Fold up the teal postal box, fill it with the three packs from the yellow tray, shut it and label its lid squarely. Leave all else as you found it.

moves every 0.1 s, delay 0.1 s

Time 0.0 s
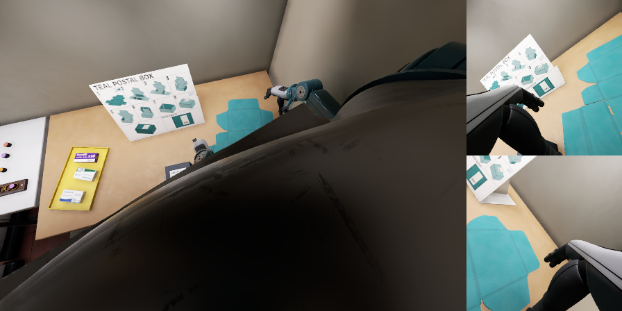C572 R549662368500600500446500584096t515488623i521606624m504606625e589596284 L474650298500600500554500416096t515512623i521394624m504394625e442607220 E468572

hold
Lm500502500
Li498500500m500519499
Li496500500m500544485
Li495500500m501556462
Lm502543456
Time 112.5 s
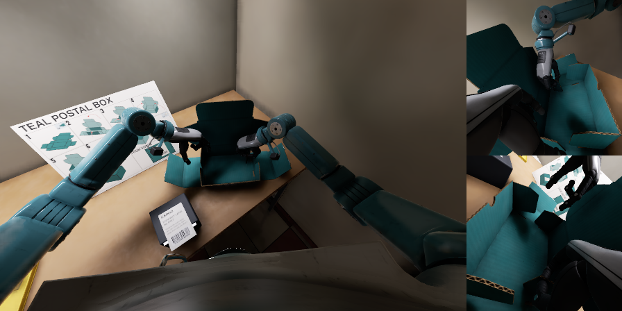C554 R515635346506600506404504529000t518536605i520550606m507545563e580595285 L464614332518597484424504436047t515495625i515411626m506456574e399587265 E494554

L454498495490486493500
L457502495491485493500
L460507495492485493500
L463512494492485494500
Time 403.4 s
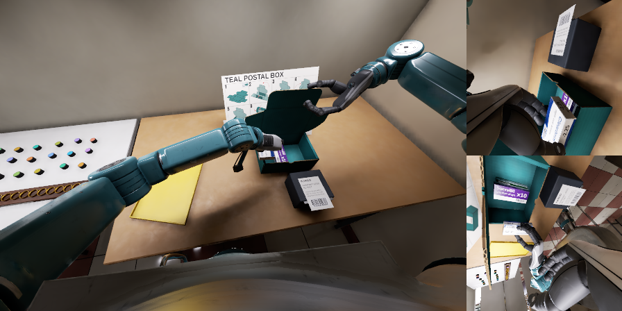C554 R556566351402500519486565425034t515522625i521571626m504571625e616548289 L534613343502582557400504498047t517487624i521421625m504429624e443578289 E494554

L529501511500498500500e529476511
L529502511e531476508
L528503510501498500500e532482503
L524509508
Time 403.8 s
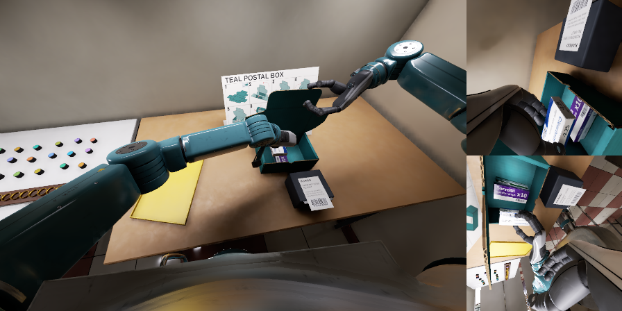C554 R556566351402500519486565425034t515522625i521571626m504571625e616548289 L546614348500582558400504495047t517487624i521421625m504429624e456568293 E494554

L518517505500499499500
L510523503t503486499
L504526501
L500526500
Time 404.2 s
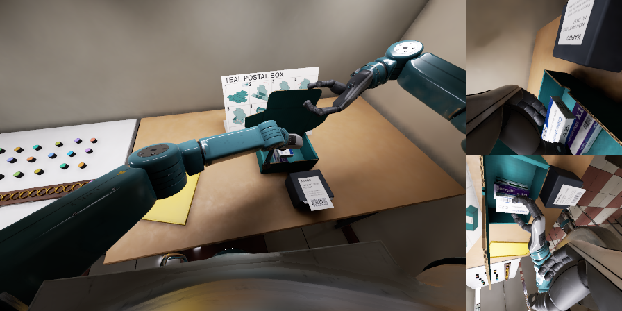C554 R556566351402500519486565425034t515522625i521571626m504571625e616548289 L551623350500582558400504494047t519487624i521421625m504429624e465571289 E494554

L500525500
L499520500
L499513500
L500507500
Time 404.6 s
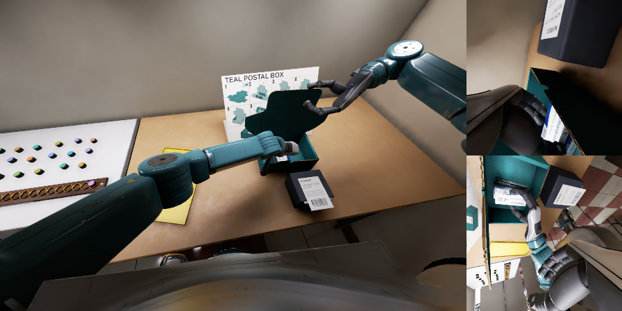C554 R556566351402500519486565425034t515522625i521571626m504571625e616548290 L551631350501581558400505495047t518487625i520421625m504429624e467573287 E494554

L499506500
L499506500
hold
L500500501500500500500
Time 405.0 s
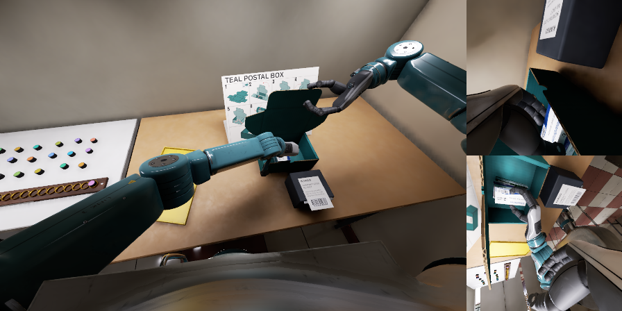C554 R556566351402500519486565425034t515522625i521571626m504571625e616548290 L552631350501581558400505495047t517487625i520422625m504429623e468574287 E494554

hold
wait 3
L500500500
hold
hold
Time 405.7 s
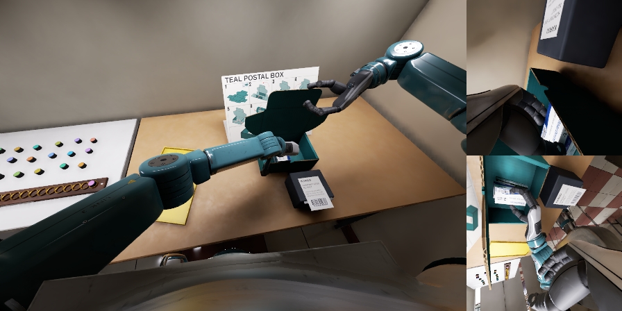C554 R556566351402500519486565425034t515522625i521571626m504571625e616548290 L552630350501581558400505495047t519487625i521422625m504429624e467573287 E494554

hold
L500501500t501489499i499510499
L499504500t500496500i500503500
L498507499t500501500i500499500
L498506500499500501500t501502500m500498500
L498505500t501502500i500499500m500497500
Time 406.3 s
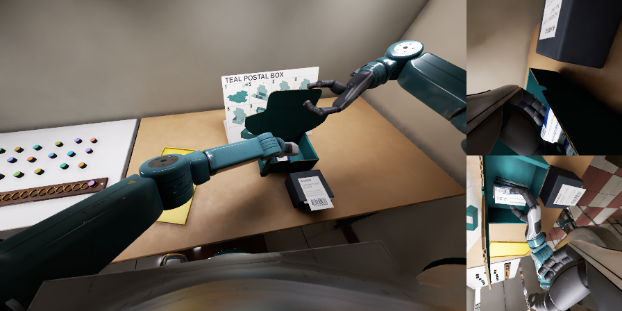C554 R556566351402500519486565425034t515522625i521571626m504571625e616548290 L552631350501581558400505495050t518489625i520420625m503429623e468574287 E494554

Lt501502500i500498500m501496501
Lt500505500i500495500m501490502
Lt498508500i501489500m501480503
Lt497506500i501491500m501477503
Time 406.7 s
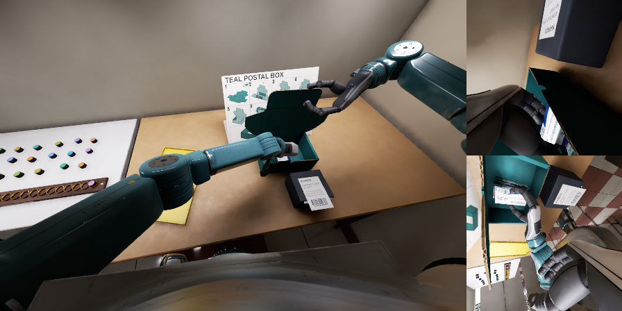C554 R556566351402500519486565425034t515522625i521571626m504571625e616548290 L551632350501582558400505495066t518495625i521411625m504415625e467574287 E494554

Lm502480501
L500500500500500500500i500501500m500496500
L500499500m500504500
hold
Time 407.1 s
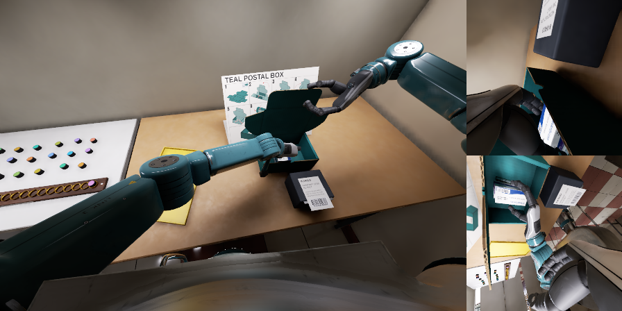C554 R556566351402500519486565425034t515522625i521571626m504571625e616548290 L551632350500582558400504494073t516497625i521410625m504407625e468574286 E494554

Lm500504500
L500498500
L500488500
L500477500
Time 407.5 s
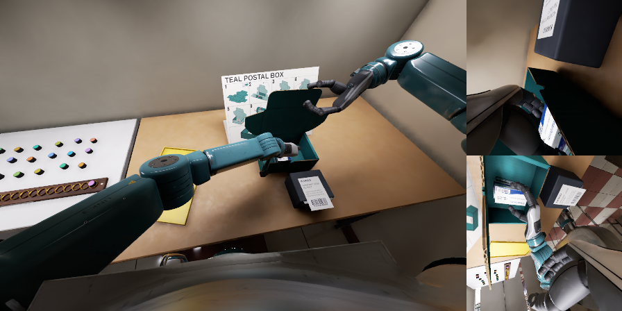C554 R556566351402500519486565425034t515522625i521571626m504571625e616548289 L551629350500581558400504495072t516497625i521410625m504410625e467573287 E494554

L500472500
L500473500
L501483500
hold
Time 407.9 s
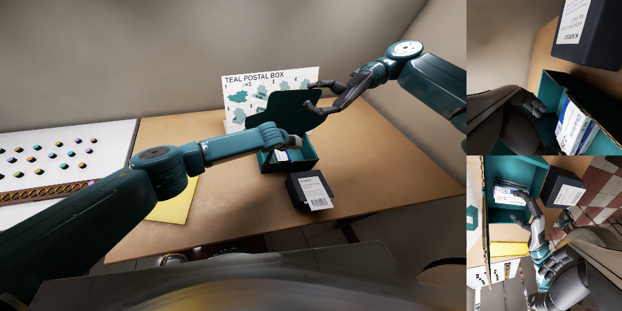C554 R556566351402500519486565425034t515522625i521571626m504571625e616548289 L551620350501582558400504495072t516497625i521410625m504410625e464570290 E494554

hold
L500500500
L498499500t500499500i500503500m500503500
L491496500498500498500t500493500i500508500m500508500
L483494500495500497500t500490500i500512500m500512500
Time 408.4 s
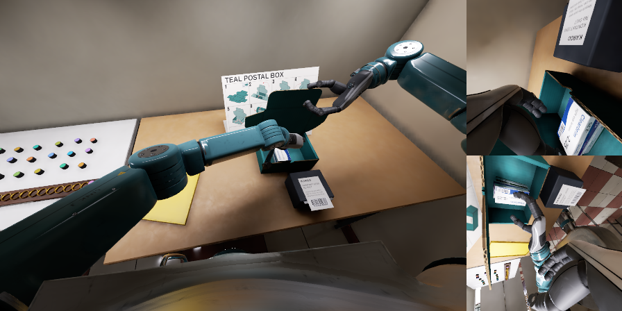C554 R556566351402500519486565425034t515522625i521571626m504571625e616548290 L550619350501582557400505494067t516495625i521413625m504413625e461570291 E494554

L478495500493500497500t499490500i500512500m500512500e474494509
L477498499493500498500t499490500i500512500m500512500e474490510
L476499499493500499500t500491500i500505500m500505500e474492508
L475500498493501499500t500491500i500505500m500505500
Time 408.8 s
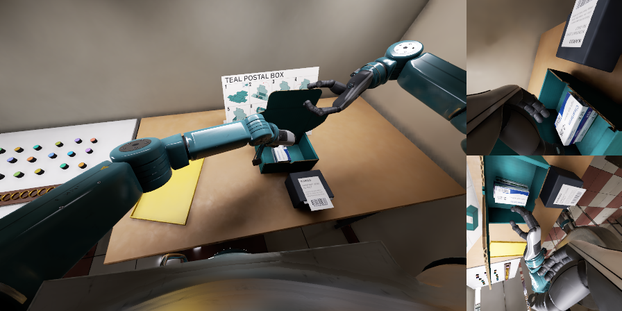C554 R556566351402500519486565425034t515522625i521571626m504571625e616548290 L540618349504587549401508494041t515483625i521428625m504427625e451567294 E494554

L475499498492501498500t500497499i500504499
L477500498493500498500t501485496i500513497m500508498
L482506499494500499500t500499500i500501500m500501500e486506498
L488513499496500500500t501488498i500506499m500503499
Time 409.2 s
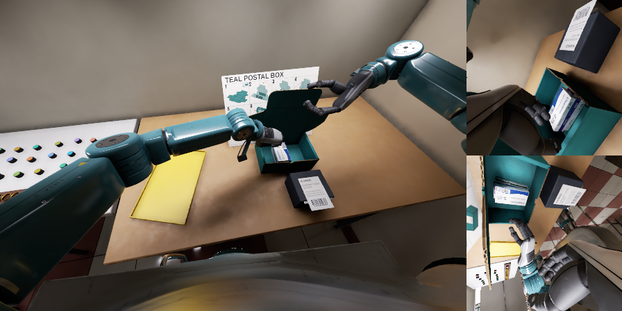C554 R556566351402500519486565425034t515522625i521571626m504571625e616548289 L532618348506591541401510493025t516473623i521435624m504432624e442568295 E494554

L493518500498500500500t499504502i500494502m500498501
L498519500i500496501
L500520500
L501519500t500503500
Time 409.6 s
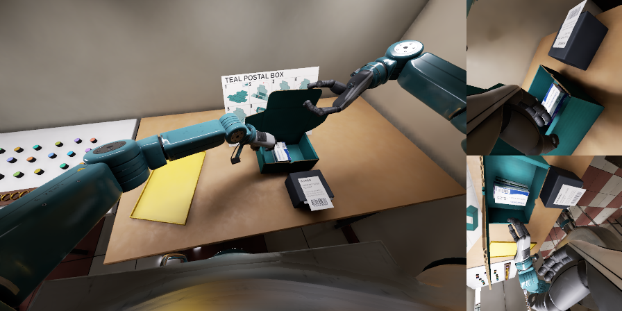C554 R556566351402500519486565425034t515522625i521571626m504571625e616548289 L529626348507592538401510493030t515475625i521431625m504430625e442572293 E494554

L500512500
hold
hold
hold
Lt500495500i500505500m500505500
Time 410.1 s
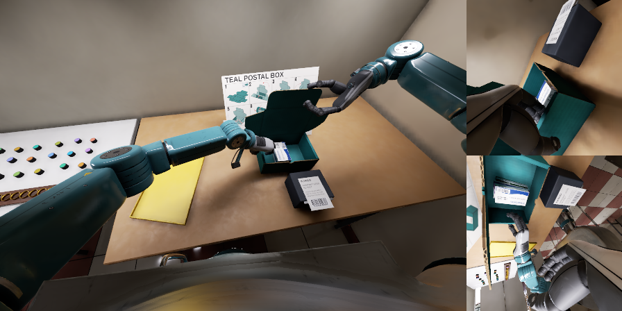C554 R556566351402500519486565425034t515522625i521571626m504571625e616548289 L529629347507592538401510493031t515476624i521430625m504430625e443574292 E494554

hold
Lt500495500i500505500m500505500
Lt500496500i500506500m500505500
Lt500496500i500505500m500505500
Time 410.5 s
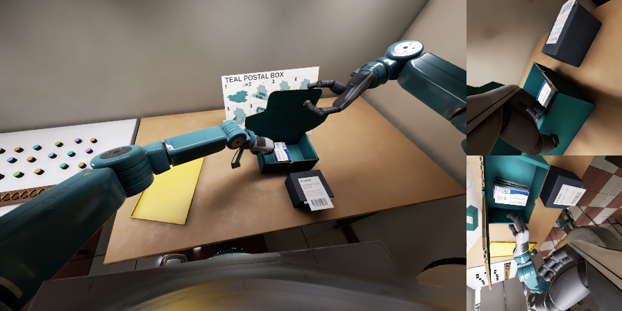C554 R556566351402500519486565425034t515522625i521571626m504571625e616548289 L529629348507592538401510493018t515470624i521437626m504437625e443574292 E494554

Lt500496500i500506500m500505500
Lt500496500i500506500m500505500
Lt500496500i500506500m500505500
Lt500498500i500506500m500505500
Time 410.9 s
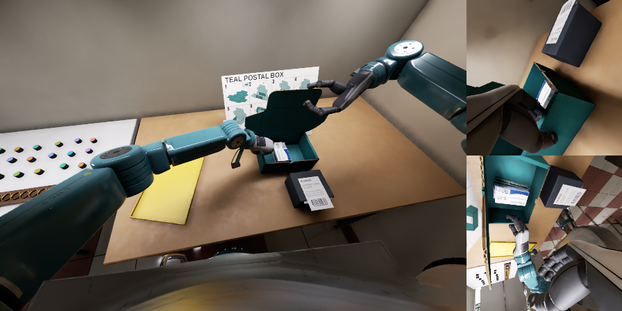C554 R556566351402500519486565425034t515522625i521571626m504571625e616548289 L529629348507592538401510493009t515467624i521443626m505442626e443573292 E494554

Lt500501500i500506500m500505500
Li500501500m500503500
Lt501489497i499507497m500503498
L499501500t502478493i499512494m500504497
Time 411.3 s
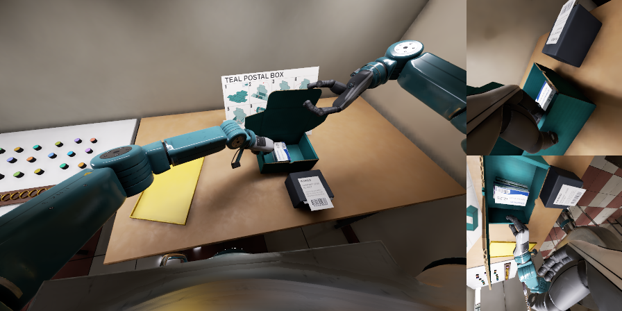C554 R556566351402500519486565425034t515522625i521571626m504571625e616548289 L529629348507592538401510493007t515468625i521446626m504446626e443573292 E494554

Lt503471489i499517492m500507496
Lm500507496
Li497518492m500508496
Lt501474489
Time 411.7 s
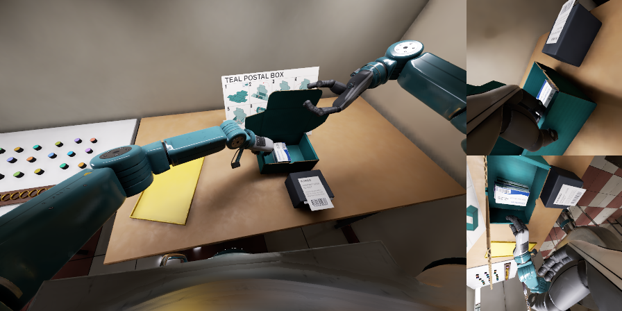C554 R556566351402500519486565425034t515522625i521571626m504571625e616548289 L529629348507592538401510493004t517465625i527447625m504446625e443574292 E494554

hold
hold
L490501499500501500500
L479501497500502500500
L472501496500502500500
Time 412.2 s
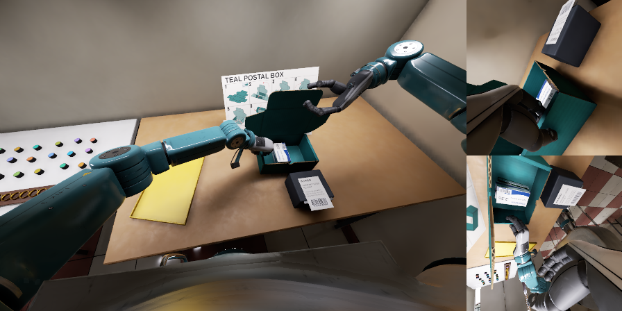C554 R556566351402500519486565425034t515522625i521571626m504571625e615548289 L525629347507592539401510495004t516465624i524447626m504445625e438574292 E494554

L472500495499502500500
L472501495499502500500
L472501496500502500500
L472501496500503500500
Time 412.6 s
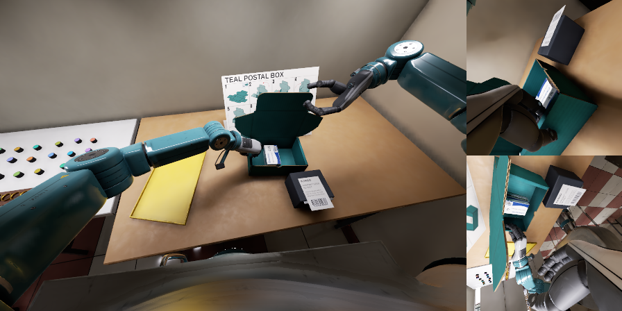C554 R556566351402500519486565425034t515522625i521571626m504571625e616548289 L515629345508592538401510497004t516465624i524447626m504445625e426574290 E494554

L472500496
L472500496500502501500t503474489i495518491m501509495
L473501495500502501500e476494494
L473501495499502500500
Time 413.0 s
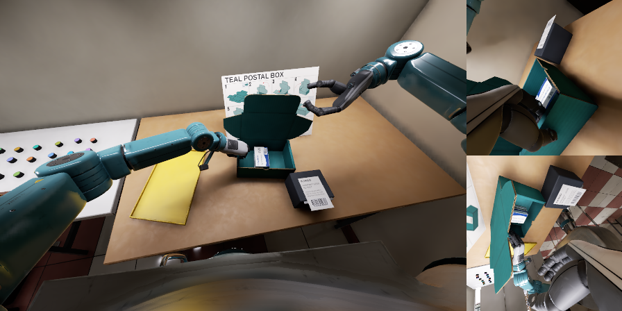C554 R556566351402500519486565425034t515522625i521571626m504571625e616548289 L502630343509592538400510501004t516465624i522447626m504445625e416573287 E494554

L472500496499502500500
L472500496500503500500
L472500496
L473500495500502500500
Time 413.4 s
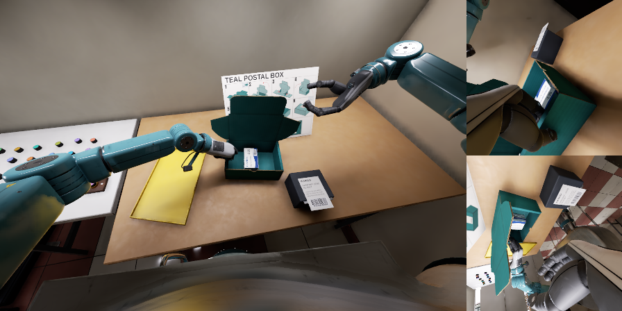C554 R556566351402500519486565425034t515522625i521571626m504571625e616548289 L490630341511592538401510504004t516465624i522447626m504445625e406572283 E494554

L473500495500502500500
L474500496500502500500
L476500497500502500500
L485500498
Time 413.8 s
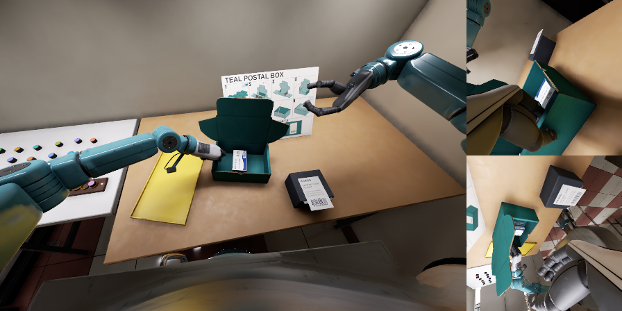C554 R556566351402500519486565425034t515522625i521571626m504571625e616548289 L479630339512592538401510507004t516465624i522447626m504445625e399571278 E494554

hold
hold
hold
R494507501 L500501500
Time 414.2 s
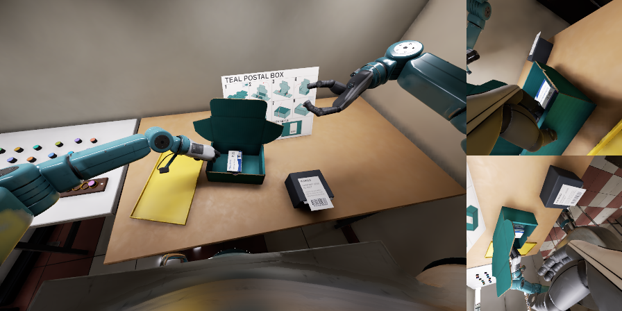C554 R556566351402500519486565425034t515522625i521571626m504571625e616548290 L478630339512592537401510507004t516465624i522447626m504445625e398571277 E494554

R486514502499501500500 L500502500
R478523503
R474528504499502500500 L500503500
R472530504498502500500
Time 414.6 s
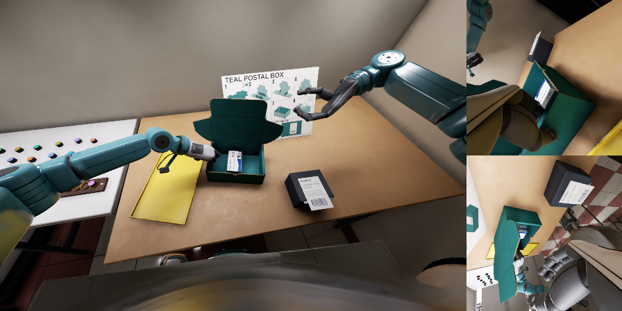C554 R548575352402500520485564425034t515522625i521571626m504571625e613552291 L478630339512592538401510507004t516465624i522447626m504445625e398571278 E494554

R473529504498502500500 L500504500
R477525503499502501500
R483519503
R491510502499501500500
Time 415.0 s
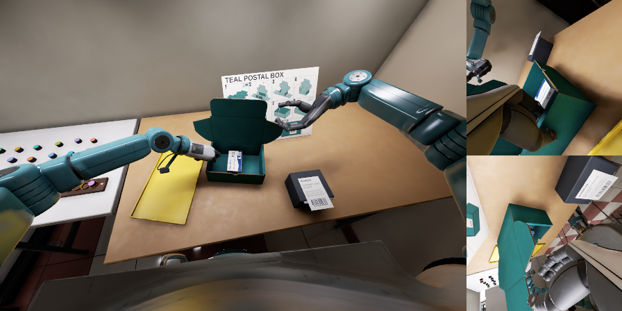C554 R537586353403499522482562424034t515522625i521571626m504571625e609557294 L478630339512592538401510507004t515465624i522447626m504445625e398571278 E494554

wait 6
R500500501
hold
hold
R489500501501500500500
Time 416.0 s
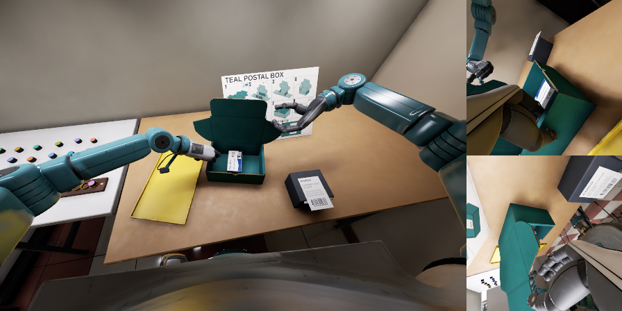C554 R537586354403500523482562423034t515522625i521571626m504571625e608558294 L478630339512592538401510507004t515465624i522447626m504445625e398571278 E494554

R479500502502500499500
R473501502503500499500
R474501502505500499500
R479501501510500498500
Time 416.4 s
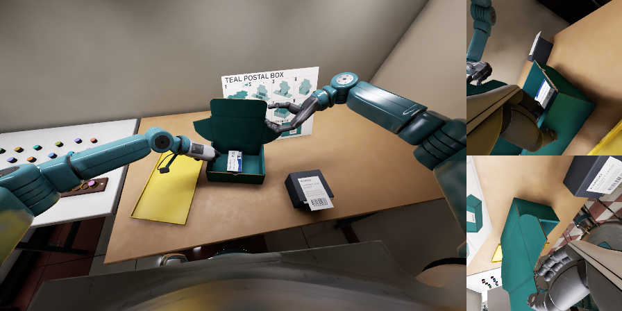C554 R528586354403500523483565426034t515522625i521571626m504571625e605559296 L478630339512592538401510507004t515465624i522447626m504445625e398571278 E494554

R485501501514500497500e503495499
R491502501516500496500 Lt503474489i498519491m501508497
R496502501517500495500
R497502500518500495500
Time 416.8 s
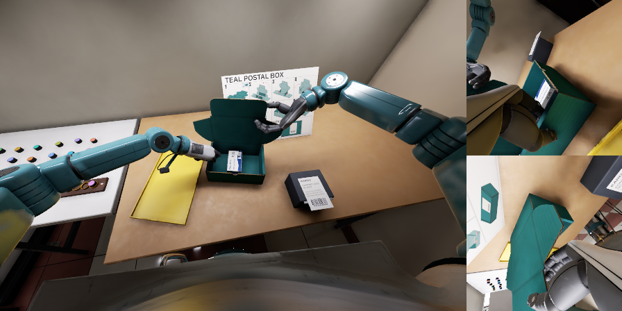C554 R522587354403500523486579441034t515522625i521571626m504571625e607557295 L478630339512592538401510507004t515465624i520447625m504445625e398571278 E494554

R497502500518501496500 Li500518492
R498502499518501496500
R499502498518500495500
R500501497518500495500 Li495520490
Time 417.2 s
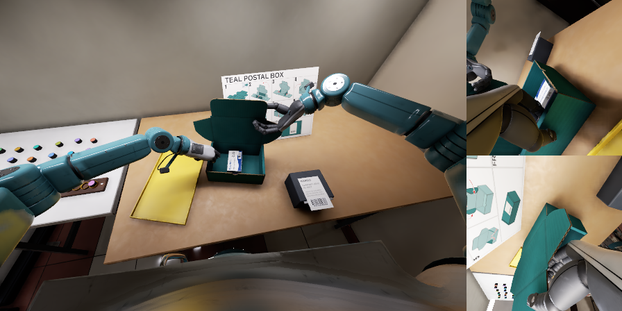C554 R521587354403500523492594467035t516521625i520571626m504571625e611556292 L478630339512592538401510507004t516465624i525447626m505445625e398571278 E494554

R500500497518500495500t499501499i501500500
R500500497519500496500
R501500498519500496500t497501499i502500500
R501501498519501495500
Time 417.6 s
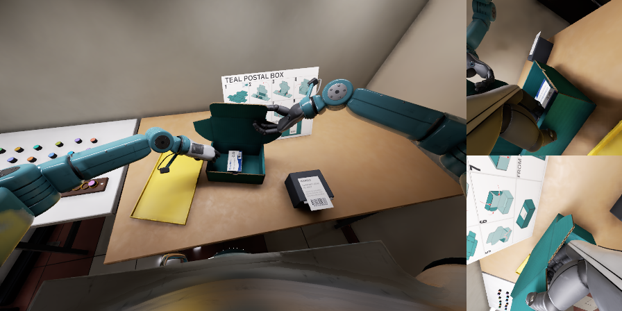C554 R521587352402500522497599490034t518523624i520572626m504571625e615555288 L478630339512592538401510507004t515465624i522447626m505445625e398571278 E494554

R502501498519501495500t495500500
R502501497519501495500t494499500
R502501498519501495500i503499499
R502502498520501495500t493499500e507495493
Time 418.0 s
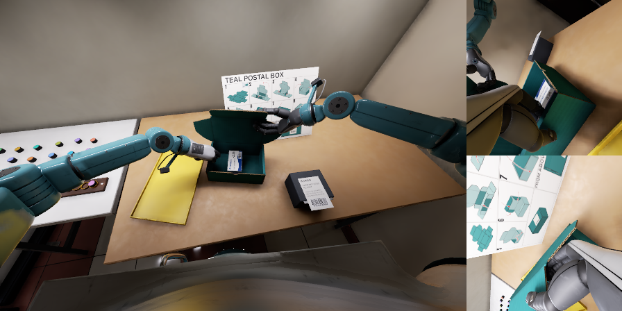C554 R521588350403500522505598519034t518522624i520572625m504571625e618555285 L478630339512592538401510507004t515464624i522447626m505445625e398571278 E494554

R503503498520501495500 Lt505474489
R503503498520500495500t493500500i503499500
R503504498519500495500
R502505497519500495500t494501499
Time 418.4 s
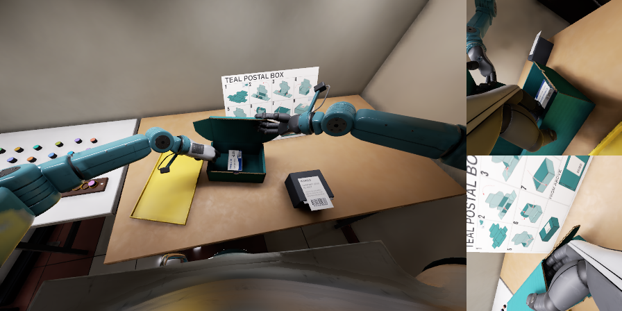C554 R522589349403500523510589545034t516521625i522569624m504571625e621555282 L478630339512592538401510507004t515464624i522446626m505445625e398571278 E494554

R501505498519500495500t494501499i501502501
R501507498519500495500t494501499
R501509498519500496500i501503501e499530484
R501515497517500496500i501504501e497534482
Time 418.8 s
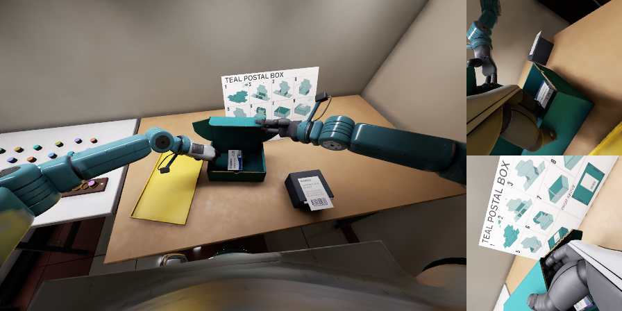C554 R522591347403500522515575565033t515522624i522569625m504571625e621563277 L478630339512592538401510507004t515464624i522446626m505445625e398571278 E494554

R502520498512501497500t494501499e495531483
R501523499503501499500t495502499i500504500e495522489
R501522500496500500500i500504500e495513496
R501515501i499504500e498506499
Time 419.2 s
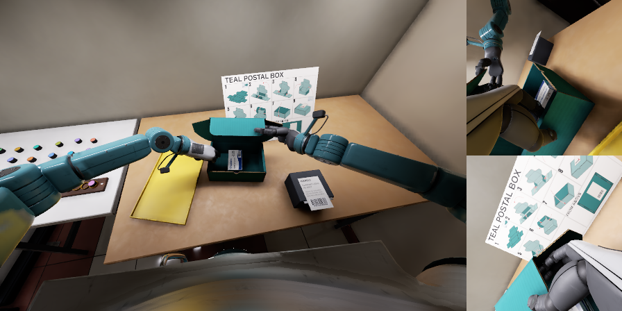C554 R522599346403500523517567572036t513520624i522571625m504571625e619572272 L478630339512592538401510507004t515464624i522446626m505445625e398571278 E494554

R500507501498500500500e499502500
R500504501t498504500
Ri499502500
Rt499505500
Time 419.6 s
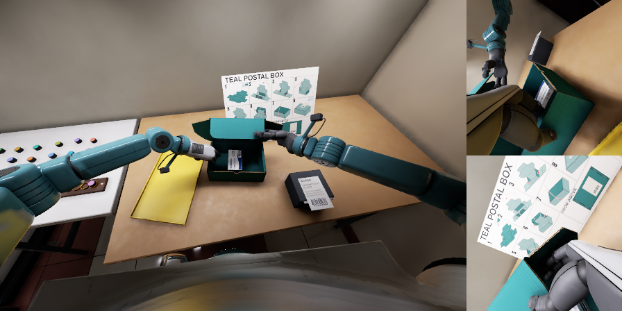C554 R522600346403500523517568572036t513520624i521572625m504571625e619573272 L478630339512592538401510507004t515464624i522446626m505445625e398571278 E494554

hold
Rt500505499
Ri500500501
Rt500505499i500499500 L500500500500500500500
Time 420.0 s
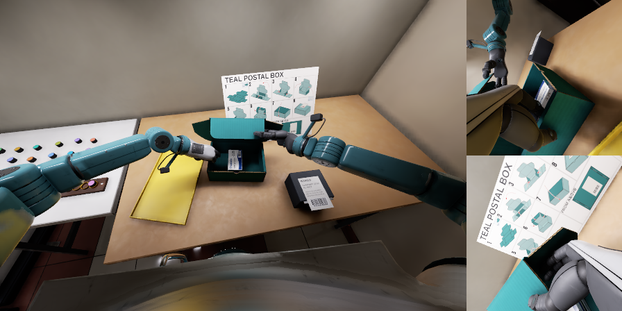C554 R522600346403500523517568572036t513522624i521574626m504571625e619573272 L478630339512592538401510507004t515464624i522446626m505445625e398571278 E494554

Ri500498500
Rt500504499
hold
R500501501t500504500 Lt504479492i497517493m500506497
R500493504501500500500t500504500 L499502500t502492498i499506498m500502499
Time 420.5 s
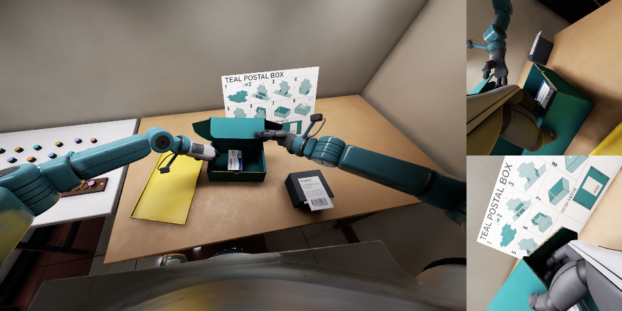C554 R522599347403500523517568572034t515523624i521572626m504571625e619573272 L478630339512592538401510507004t515464624i519446626m505445625e398571278 E494554

R501484507503499499500e501495503 L499503499499501500500t500501500i501500500m500499500
R501481508498498500500e502488508 Li504499500m500499500
R501484506489499502500e503480512 Lt501502500i501499500m500499500
R506487503486500503500t500502499e506476509 Lt501502500i501498500m500498500
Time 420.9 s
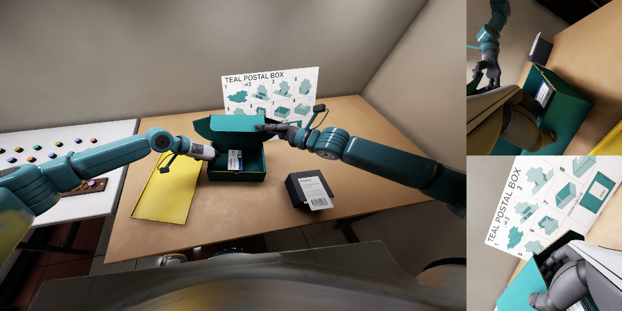C554 R522593349402500521515571568033t515524625i521572626m504571625e620568275 L478630339512592537401510508008t515466624i522444626m505443626e398572277 E494554

R512491500487500503500e509475503 L500500500t501505500i500495499m500494500
R523495496492500502500 L500491497503500500500t500510500i500485499m500488499
R533498493t501500500 L500480494506500500500t499514500i499482498m500485499
R534500491t500499500 L500472490508500500500t499516500i499482500m500483500
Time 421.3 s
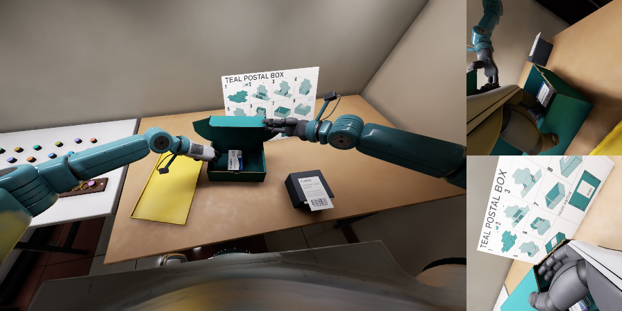C554 R532590348402500522513580559032t515525624i521572626m504571625e625558272 L478627337512591541401510508028t516475624i522431625m505433625e396570276 E494554

R529500492 L501471487510500499500t500512500i499488500m499487500
R517500495t500498501 L500475483513501498500t500507500
L499480478516502496500i500498500
L499483476517503495500m500499500
